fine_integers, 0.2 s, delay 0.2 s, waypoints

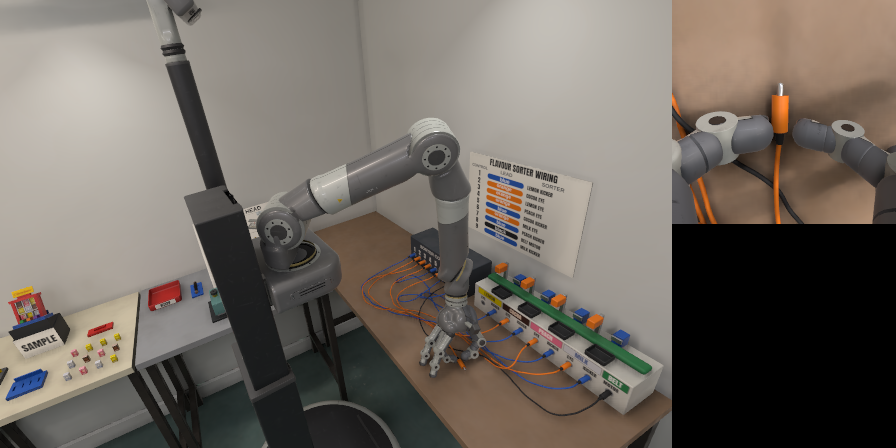R 412 -247 15, -18 -26 -95, -95 31 9, 13, tips 0 -20 158, 30 94 176, 0 16 160, -30 99 174. Base. Camera -148 -779 882, 36 82 -45, 88 -46 -14
41222,-24653,1487,16800,-22833,1560,1315,0,-2001,15812,3034,9403,17598,0,1644,16045,-3034,9900,17409,0,0,0

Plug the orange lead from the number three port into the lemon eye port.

41416,-24644,1140,14776,-20818,3212,1328,0,-2009,15822,3034,9412,17590,0,1656,16038,-3034,9504,17620,-18,1,-7
